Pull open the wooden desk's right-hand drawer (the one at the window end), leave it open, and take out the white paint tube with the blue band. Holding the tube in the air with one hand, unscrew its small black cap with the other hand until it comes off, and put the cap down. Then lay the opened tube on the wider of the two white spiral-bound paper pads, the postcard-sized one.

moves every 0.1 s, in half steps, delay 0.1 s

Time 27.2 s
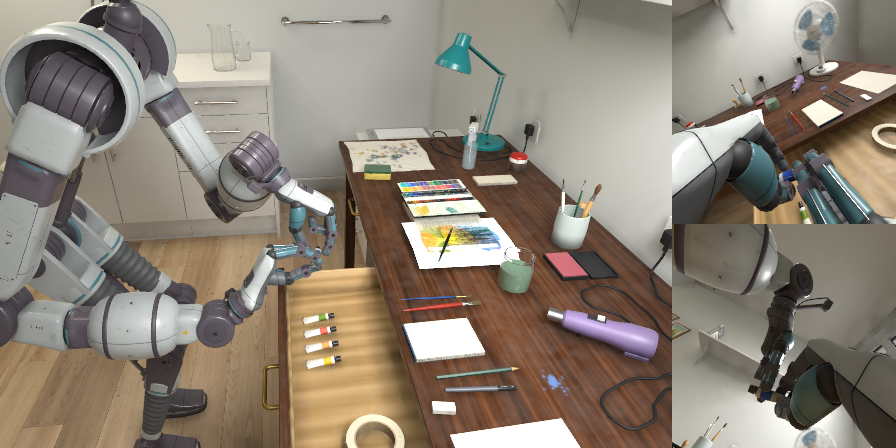C530 R487657475597505526504400504002t521545653i530569655m506567654e326665442 L489654486507599485401505490014t521466653i523419655m509445580e419669576

Lm500503506
Lm500502505
hold
Lm500500503
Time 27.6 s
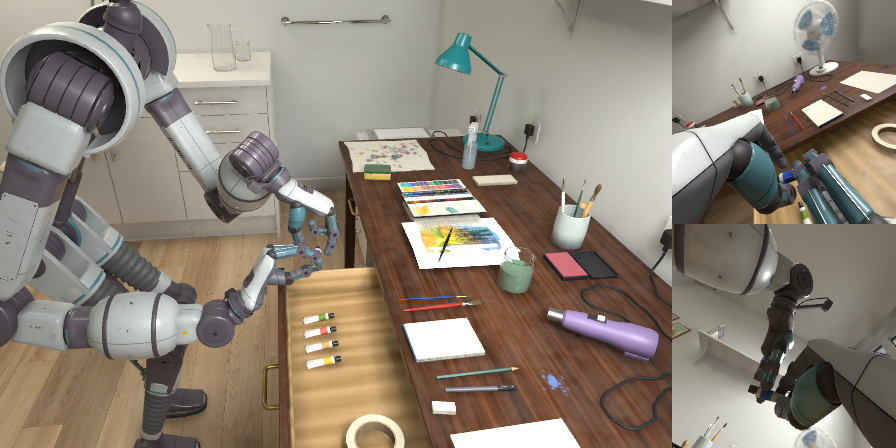C530 R487657475597505526504400504002t521545653i530569655m506567654e326665442 L489654486507599485401505490014t521467653i523417655m509448588e419669576

L499500504491500499500m500499502
L499500516478498497500
L496500524465498495500m500499502
L497500527460498495500m500499502
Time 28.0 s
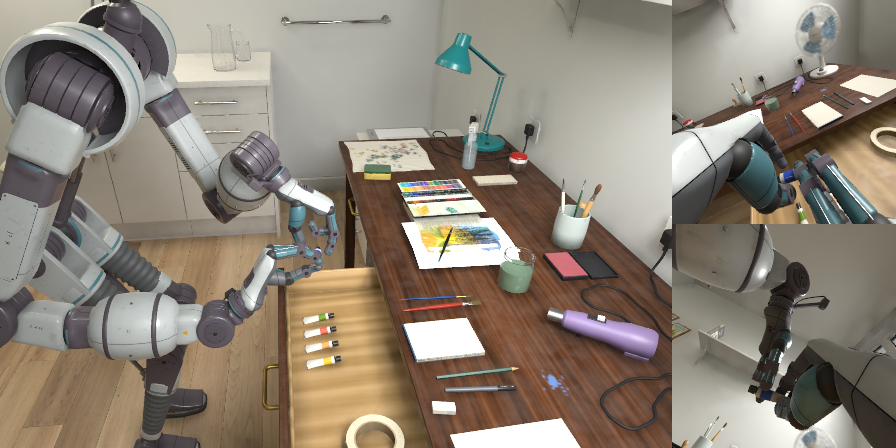C530 R487657475597505526504400504002t521545653i530569655m506567654e326665442 L489653487508597476401505489014t521467653i523417655m509447591e413672580

L497502527458498494500e439522570
L498504525458498494500m500499501e462508600
L498504525458498494500e477496617
L496504524457498495500e461498601
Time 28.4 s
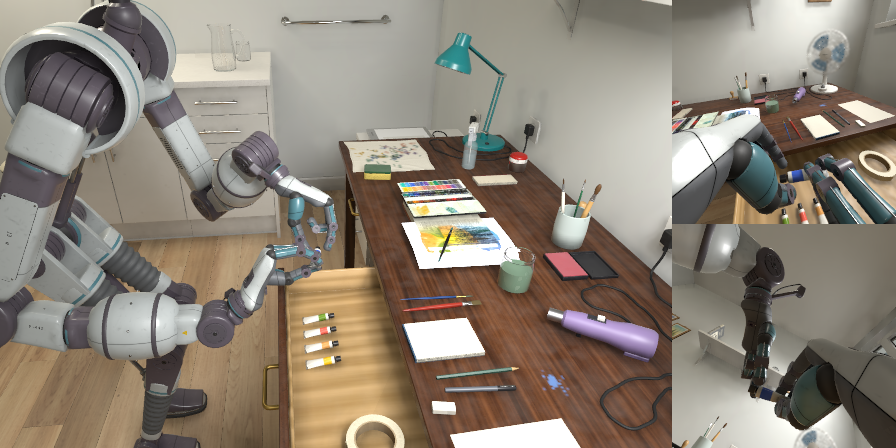C530 R487657475597505526504400504002t521545653i530569655m506567654e326665442 L489653491512586450401506486015t521467653i523417655m509446593e404675597

L495506521457498495500e424512562
L495506518458498494500e402518535
R498500499 L495508518460498495500e403516529
L498508518458498494500
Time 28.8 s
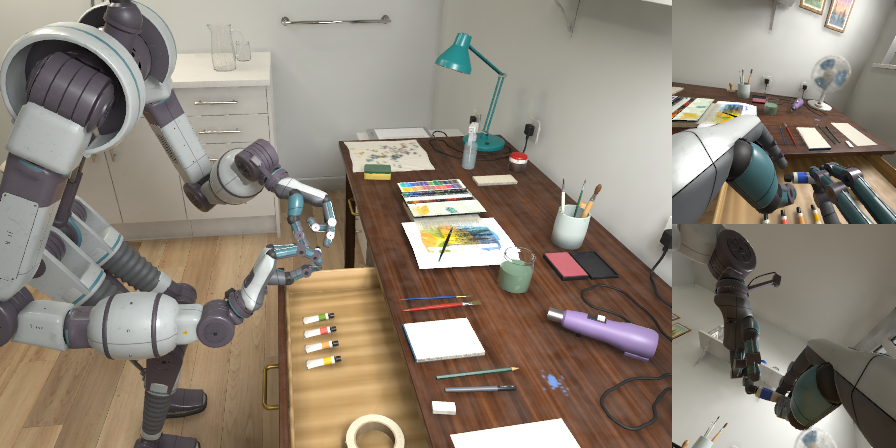C530 R487657475597505526504400504002t521545653i530569655m506567654e326665442 L488653494516568429402505483015t521467653i523417655m509446593e388677607

L499512519458498494500
L499510516458498494500
L496512514458498494500
L497512512457498495500
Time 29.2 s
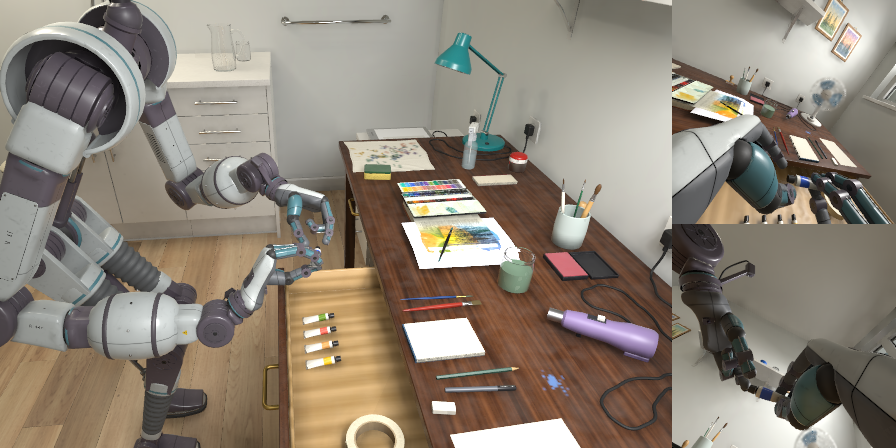C530 R487657475597505526504400504002t521545653i530569655m506567654e325665442 L488654497518548414402504482015t521467653i523417655m509446593e377678612

Rt504522492i499483493 L497514512459496497500
L499512512460496495500
L498512511458498494500
L498512511458498494500
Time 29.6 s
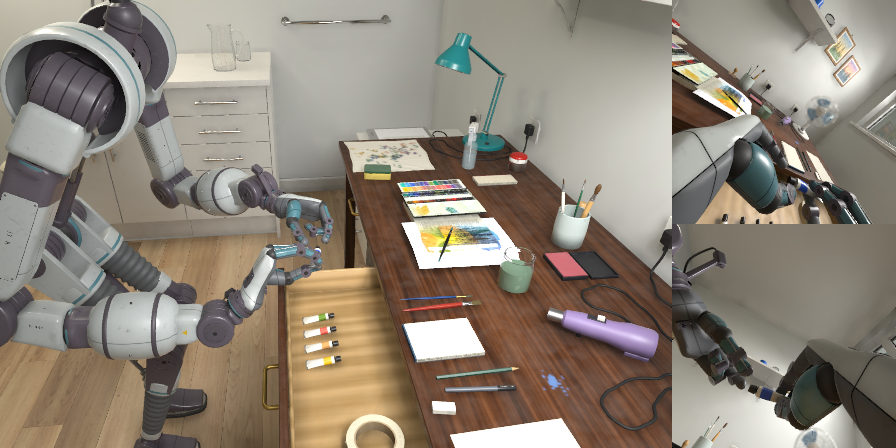C530 R487657475597505526504400504002t521545653i529569655m506567654e325665442 L487655499521519404402501479015t521467653i523417655m509446593e363677615

L497512508466498497500
hold
hold
hold
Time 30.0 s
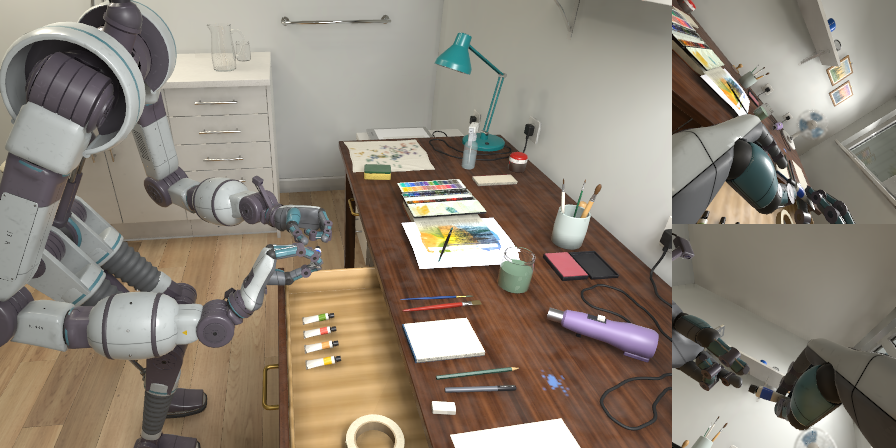C530 R487657475597505526504400504002t521545653i529569655m506567654e325665442 L487656500522500402402500478015t521467653i523417655m509446593e360677615

hold
R503498499500498514500 L500500500509500458500t500501500i500499500
R504494501501496527500 L500500500519500414500t500504500i499496500
R506492499503494536500 L502502501524500389500t500507500i499494500e574486545
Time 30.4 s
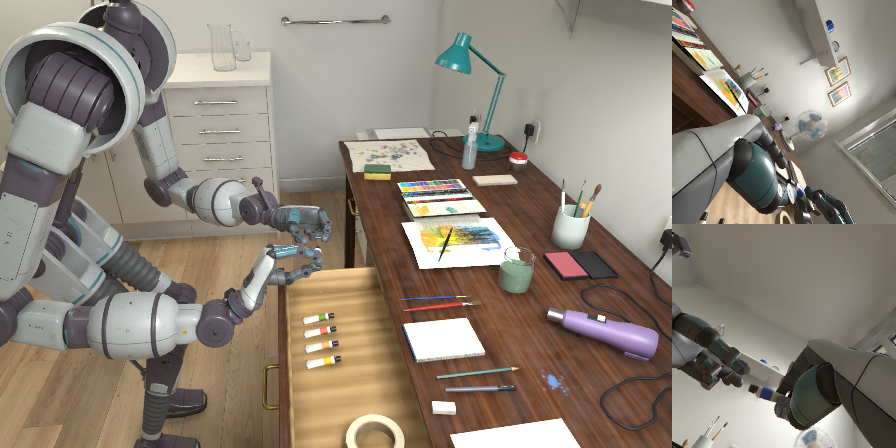C530 R487657475596508526507400504002t521545653i529569655m506567654e325664441 L487655500522500402403508478015t521467653i523417655m509446593e361677616

R504494501502494537500 L500502500525500384500
R504494498500494536500 L498502499526502383500
R504492498500496536500 L498502499526502383500
R506494499500496536500 L501502498526504383500
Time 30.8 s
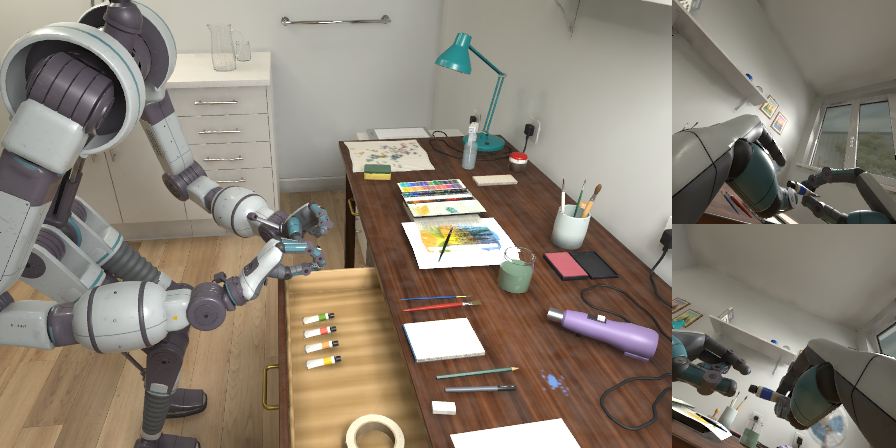C530 R488657475589534530534406504002t521545653i529569655m506567654e322658429 L487656500523500403446584488025t521473653i522411655m509446593e380674622

R506494502499494538500 L501502498526504383500
R507494500499494538500 L501502498527504381500
R507494500499494538500 L501502498529502382500
R507494500498494535500 L502500501529502382500
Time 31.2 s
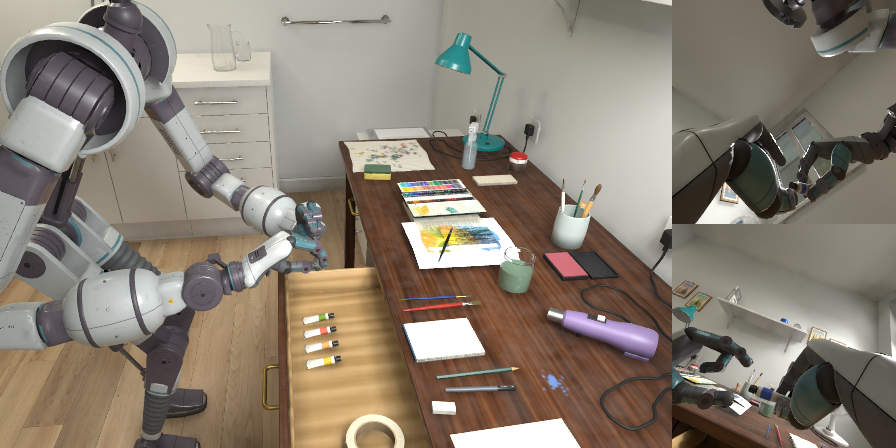C530 R489657475576556533558418506002t521545653i529569655m506567654e327653417 L487656500523499403524597505025t521474653i522411655m509446593e399670622

R507494500498494535500 L502500501528502384500
R507494500497494537500 L502500501528504384500
R509496501497494537500 L501502498529502382500
R509498501495494535500 L502500501529502382500
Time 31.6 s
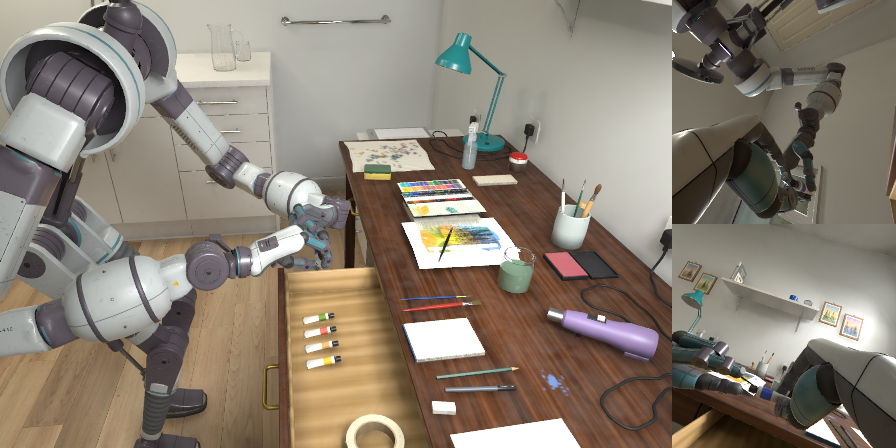C530 R490657475558573535576435510002t521545653i529569655m506567654e338648402 L487656500523499403586548519025t521474653i522411655m509446593e414662628

R509498501495494535500 L502500501530502383500
R509496501494494537500 L501498503529502385500
R510496499494494537500 L502498501528500384500e516462547
R510498499494492537500 L499500502527500385500
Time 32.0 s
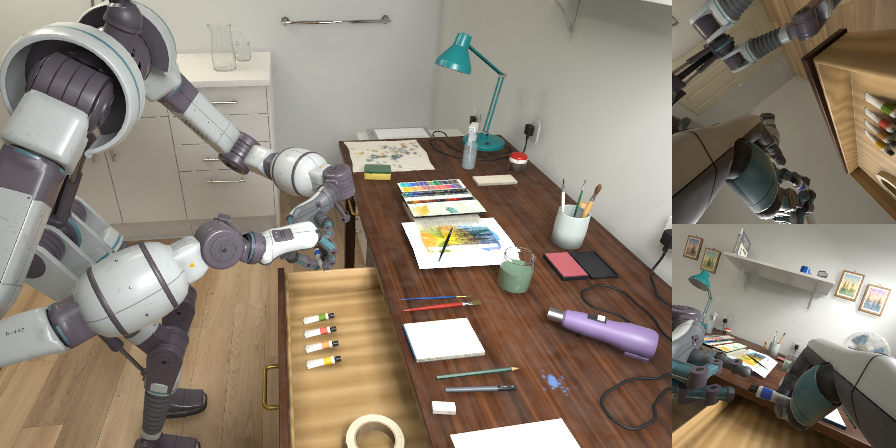C530 R491657475537586535589456514002t521545653i529569655m506567654e356640388 L487656500522499402592466521025t521474653i522411655m509446593e420654637

R510498499493492536500 L500498500527500385500
R509500501493494536500 L501500503527498388500
R511498502494494534500 L500498500526498390500e488478543
R506498502496496524500 L499498502525498394500
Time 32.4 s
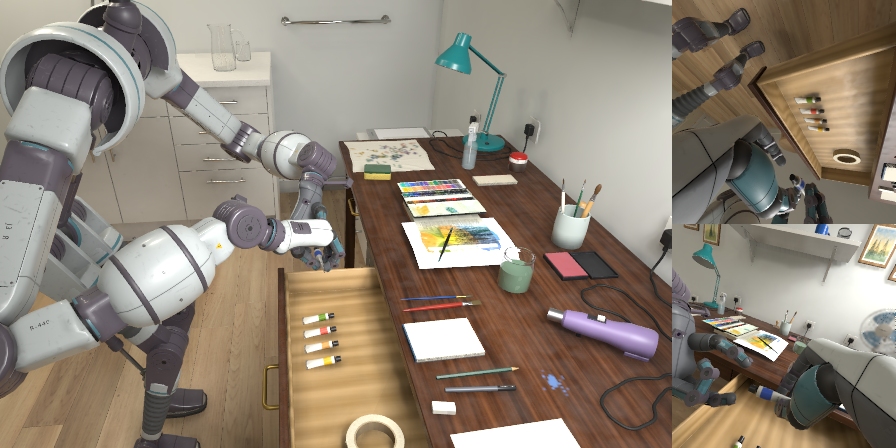C530 R492657475513594532596480520002t521545653i529569655m506567653e375630378 L487656500521499402539408509025t521474653i522411655m509446593e419649646

L500498500522498399500e470502523
L497498501518498420500
L496498499510498456500
Rm500495498
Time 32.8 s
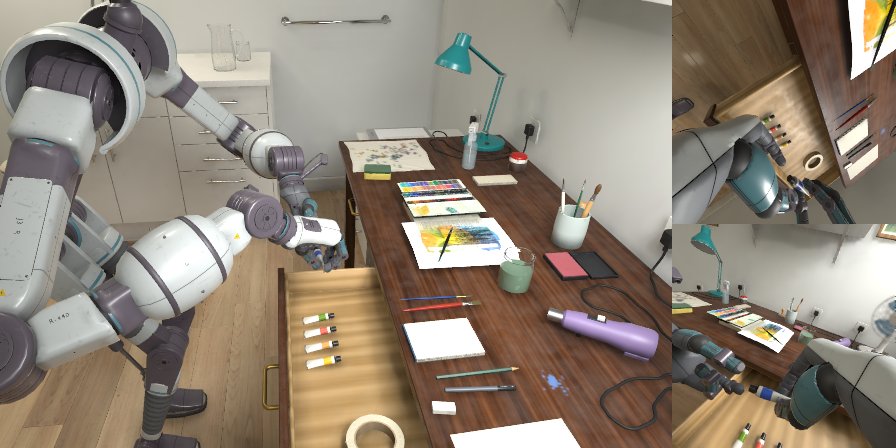C530 R492657475505595531597488521002t521545653i529569655m506567653e379628376 L487655501521500402477403495025t521474653i522411655m509446593e414649649

hold
hold
hold
hold
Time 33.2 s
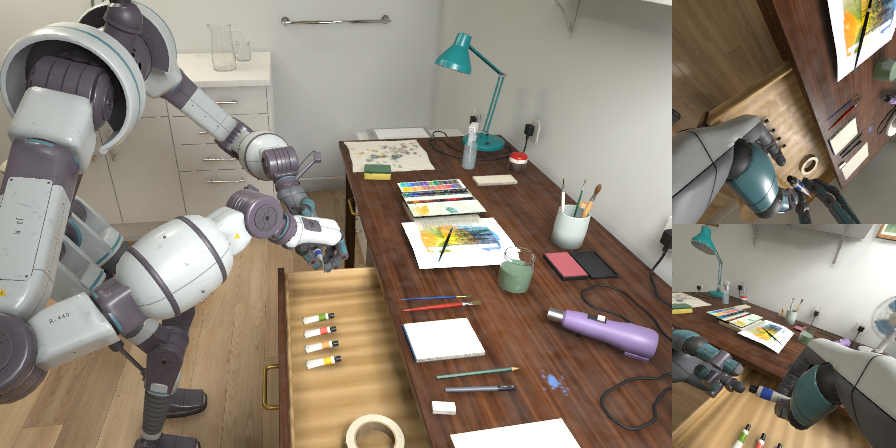C530 R492657475505595531597488521002t521545653i529569655m506567654e379628377 L487656500522500402475403494025t521474653i522411655m509446593e413650648

L502510482t501494500i501505500
L503518466t500493500i501507500
L505516460t500493500i501507500
R501500498 L506506470t500495500i501505500
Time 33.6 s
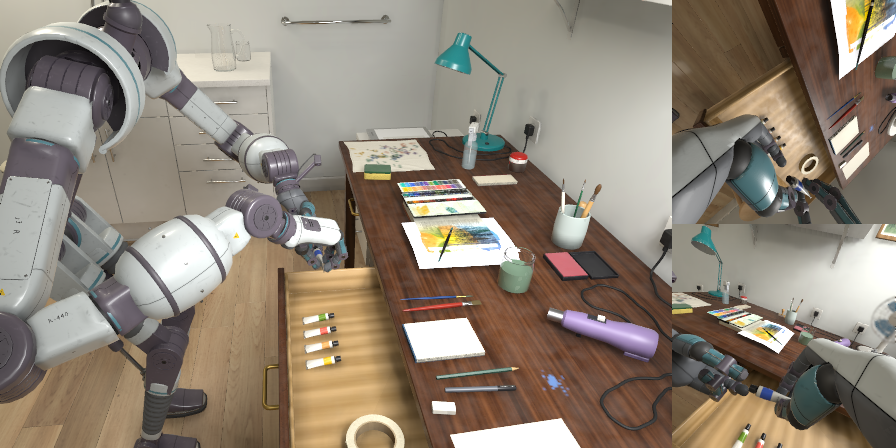C530 R492657475505595531597488521002t521545653i529569655m506567654e379628377 L487657497522500402475403494019t522470653i523415655m509446593e414652645

L504502483t500496499i500505499m500500499
Lt500500499i500501500m499500500
Lt500499500
Li500501500
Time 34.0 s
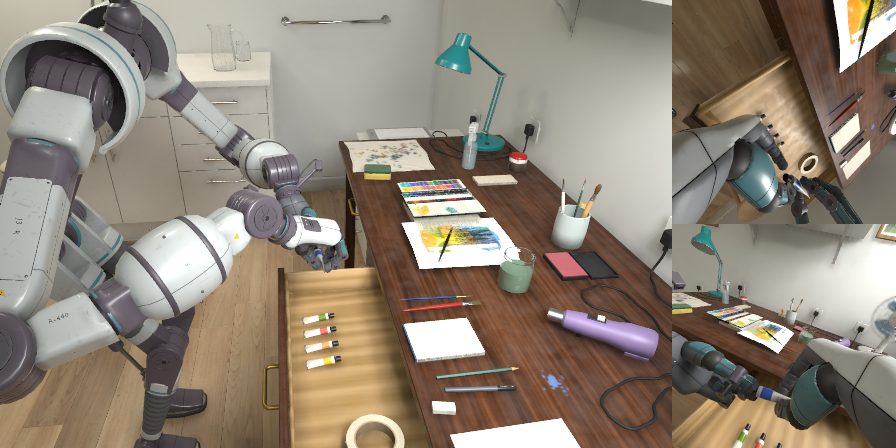C530 R492657475505595531597488521002t521545653i529569655m506567654e379628376 L488658493522500402475403494011t522465653i523420655m508446593e415654641

Lt500497501i501505500
Lt500496500i501506500
Lt500495500i501505500
Lt500495500i500506500
Lt500495500i500505500
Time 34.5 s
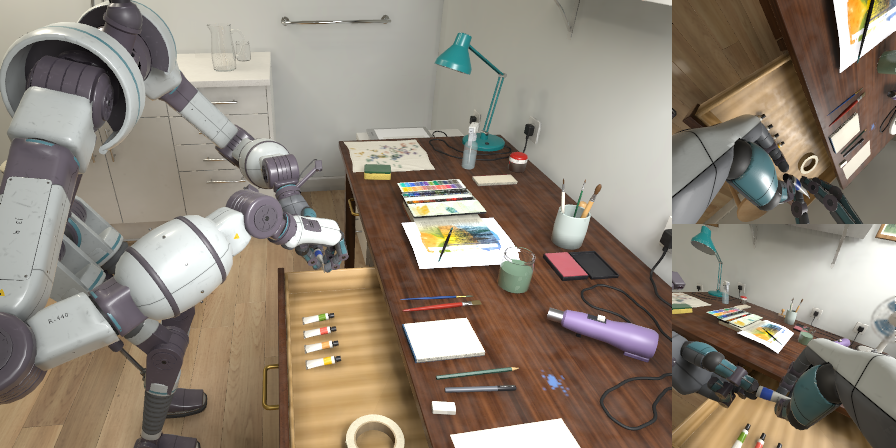C530 R492657475505595531597488521002t521545653i529569655m506567654e379628376 L488658493522500402475403494005t522461653i524426655m508446593e415654641

Lt499500500i500506500
Lt500501500
Lt500494498i501505498m501500499
Lt501488497i501507497m501500496
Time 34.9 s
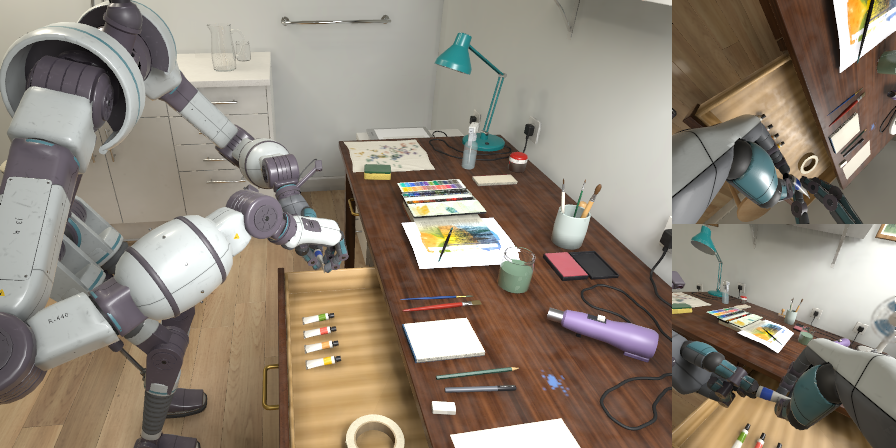C530 R492657475505595531597488521002t521545653i529569655m506567654e379628376 L488658493522500402475403494002t521461654i524431656m508446593e415654641

Lt501484496i502510496
Lt501487496m500500496
Li502512496m500500496
Lm500500496
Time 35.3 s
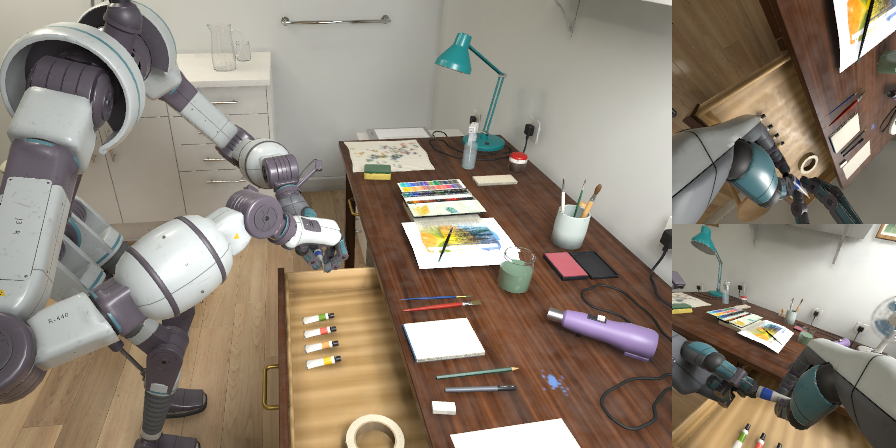C530 R492657475505595531597488521002t521545653i529569655m506567654e379628377 L488658493522500402475403494000t521458653i525430655m509446588e415654641

Lm500500496
hold
L500500500499500502500t502482495i503517494m500500496
L500500500498500506500t503479493i504520492m500500496
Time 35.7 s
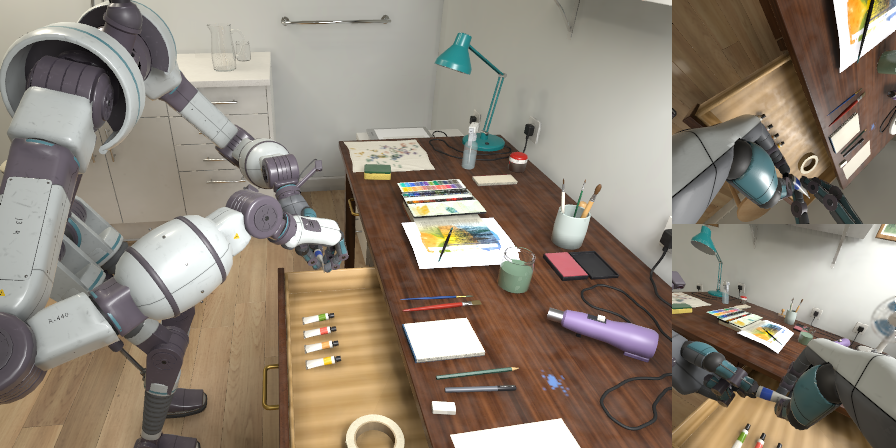C530 R492657475505595531597487521002t521545653i529569655m506567654e379628377 L488658493522500402475403494000t521458653i524430655m509446584e415654641

L500500500498500511500
L500498500497500512500t503479493i503520492m500499497
L500498500497500512500
L500500500497500512500
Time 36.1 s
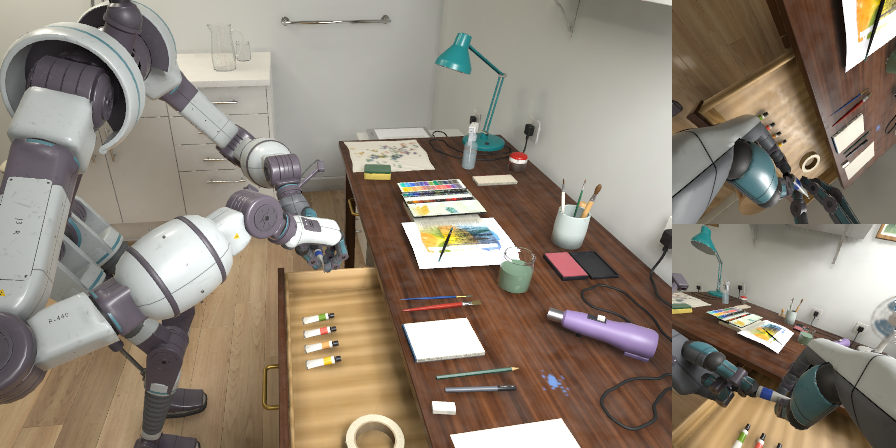C530 R492657475506595531597487521002t521545653i529569655m506567654e379628377 L488658493522500402482402496000t521457653i526431655m509445580e416653641

L500500500497500512500
L500500500497500512500
L500500500499500509500
hold
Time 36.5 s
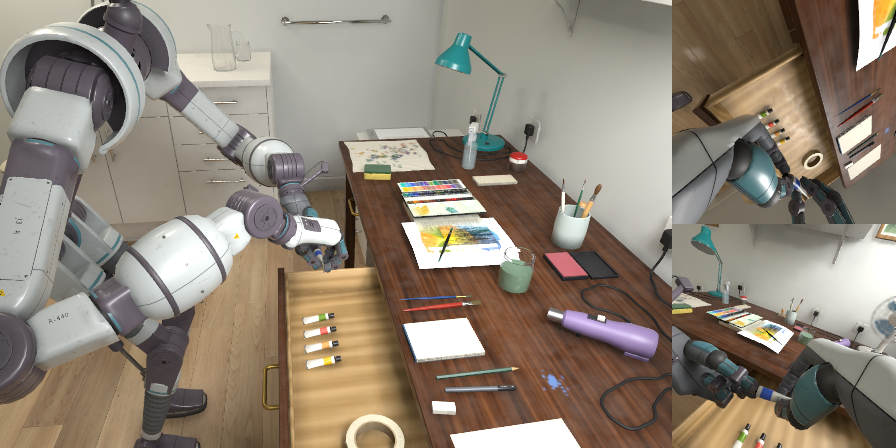C530 R492657475505595531597488521002t521545653i529569655m506567654e379628377 L488658493522500403491400498000t520457653i525431655m509445579e417653641

hold
L500500500499500504500t505477492i503522491m500499500
Rt504521492i500482492 L500500500498500511500t506476491i504523490e509490504
L500500500497500512500
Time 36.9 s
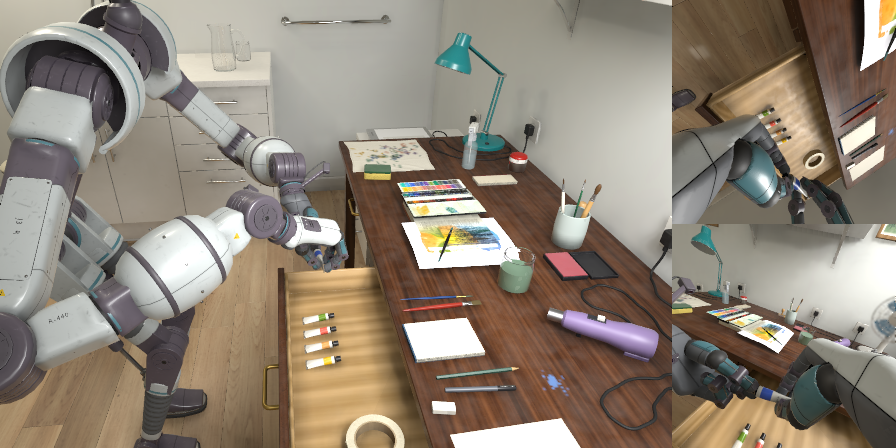C530 R492657475505595531597488521002t521545653i529569655m506567654e379628377 L488658493522500403493400498000t520457653i524431655m509444579e418652641

L500500500497500512500
L499502502497502512500
L500500500498502511500
L500500500498500511500
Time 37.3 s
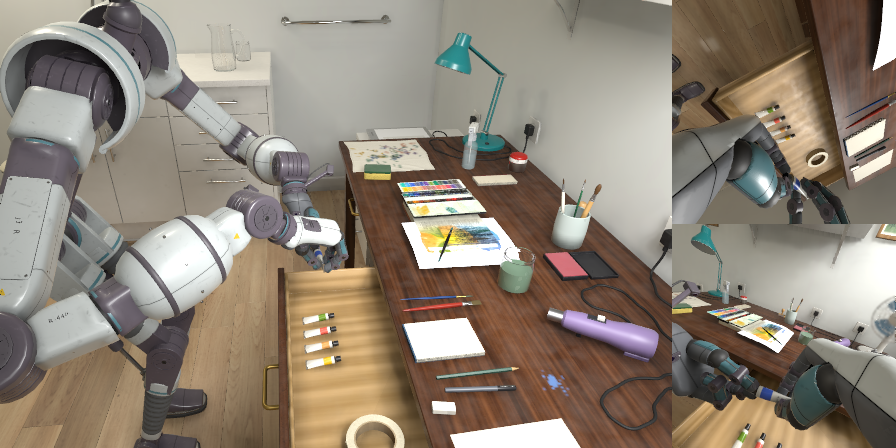C530 R492657475505595531597488521002t521545653i528569655m506566654e379628377 L488658493522500402501400501000t520457653i526431655m509444579e419651641

L500500500497500512500
L500500500498500513500
L502498501498500511500
L500498500498500506500t507482494i502517493m500500499
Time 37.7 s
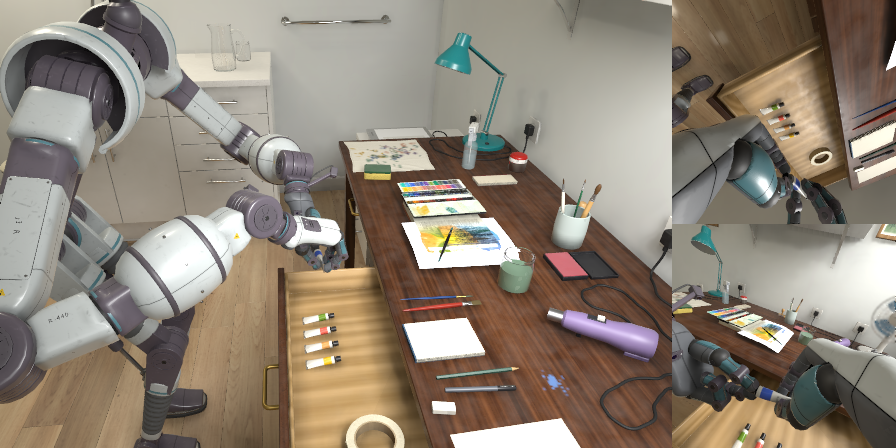C530 R492657475505595531597488521002t522545653i528569654m506566654e379628377 L488658493522500402510401502000t519457653i526431655m509444579e420651641

Lt507489497i500510496
L500500500
Lt507487497i501511497
Lt507485496i502514496
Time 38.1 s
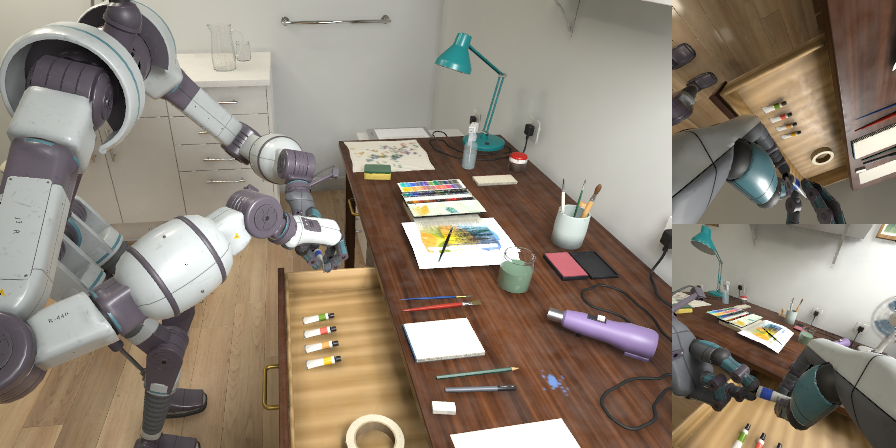C530 R492657475505595531597488521002t522546653i528569655m506566654e379628377 L488658493522500402512401503000t520457653i524431655m509444578e420651641

Rt502521492m500496498 L500500500501500503500t507481494i503517494m500500501
L500500500499500509500t508478493i504520492
L500500500498500511500t508476492i504522491
L500500500497500512500t508475491i503522490
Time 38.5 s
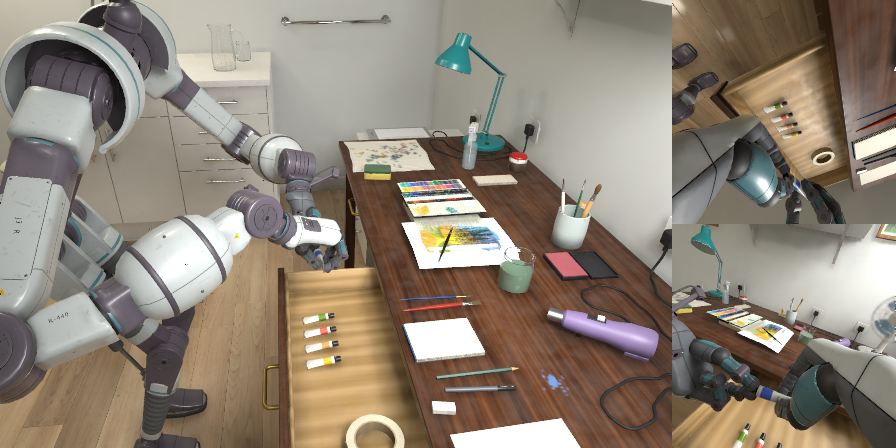C530 R492657475505595531597488521002t521546652i528569655m505566654e379628377 L488658493522500402515401503000t520457653i526431655m509444579e421651641

L500500500497500512500t508481494i502517493m500500499
L500500500497500512500t508480493i503517493
L500500500497500512500t509477492i504519492
L500500500497500512500t509475491i504522491
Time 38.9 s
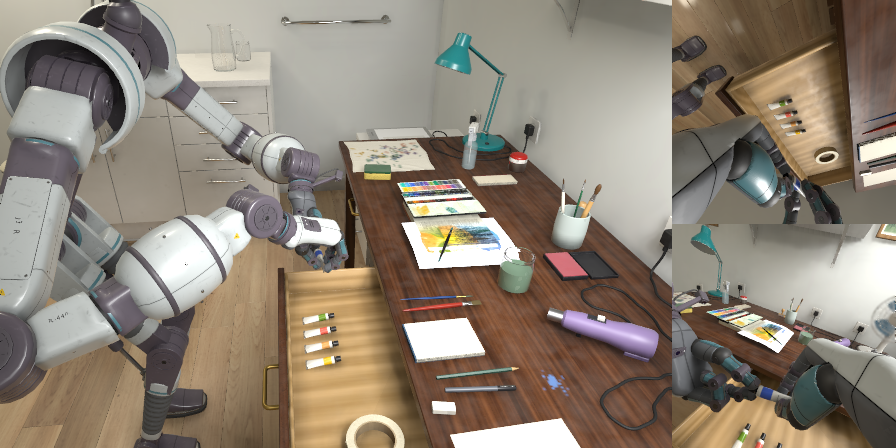C530 R492657475505595531597488521002t521546652i528569655m505567654e379628377 L488658493522500403523403506000t520457653i525431655m509444578e421651640

L500500500498502513500
Rt502520493i501480492 L500500500499502512500i502523490
L502500501499500509500t508478492i499522490
L500500500t508480493i497521491
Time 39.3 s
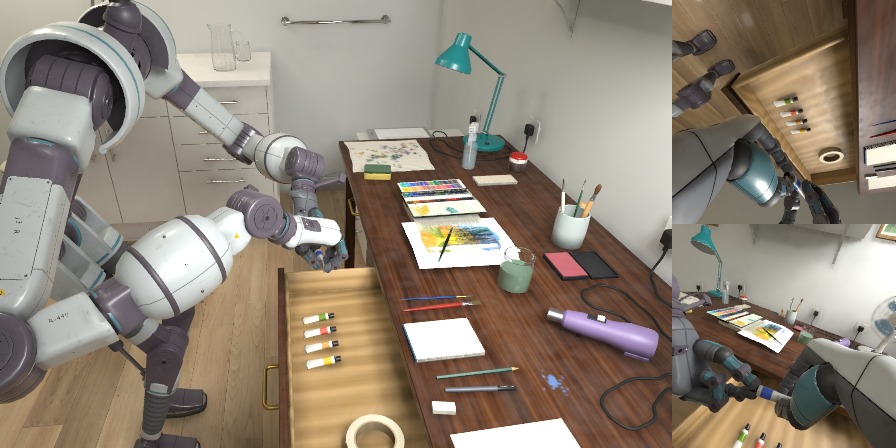C530 R492657475505595531597488521002t522546653i529569655m505566653e379628377 L488658493522500402531405506000t522456653i533432655m509444578e422650640

Lt509479493i497523490
Lt512476491i504521491
Lt512475491i504522491
Lm500500501
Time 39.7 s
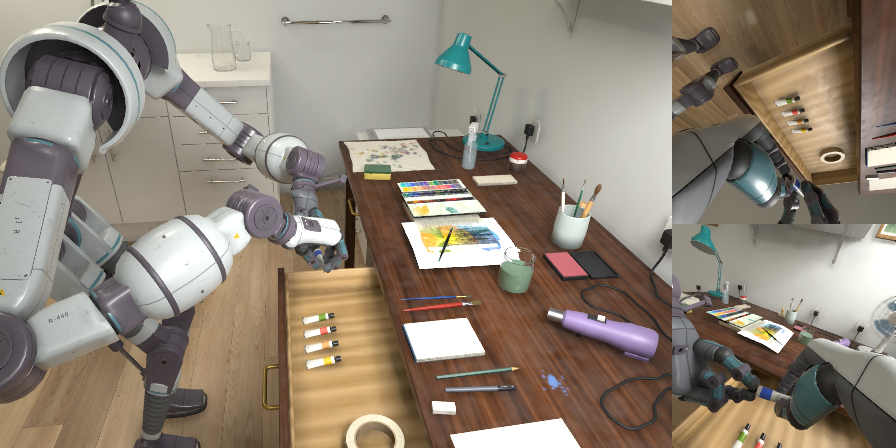C530 R492657475505595531597488521002t522546653i530569655m505567654e379628377 L488658493522500402532405507000t520457653i525431655m509444578e422650640

L500500500498500506500
L500500500498500511500
L501500498497500512500
L501500498498500511500
